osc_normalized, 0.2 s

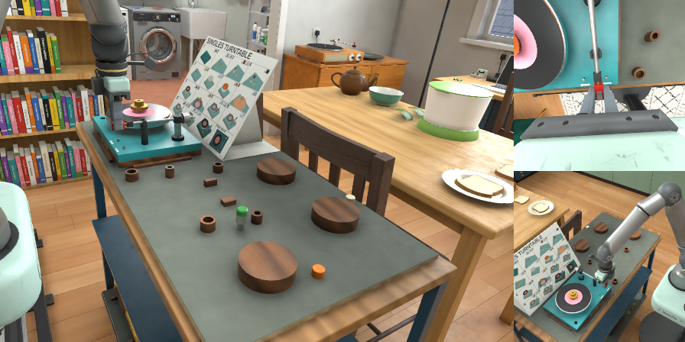R 353 303 916, 0 1 -100, 0 -100 -1, 15. Base. Camera 155 -609 1249, 51 74 -44, 85 -53 8

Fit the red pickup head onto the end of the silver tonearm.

[0.039, 0.002, 0.002, 0.000, 0.000, 0.000, 0.99, 0.000, 0.000, 0.000]
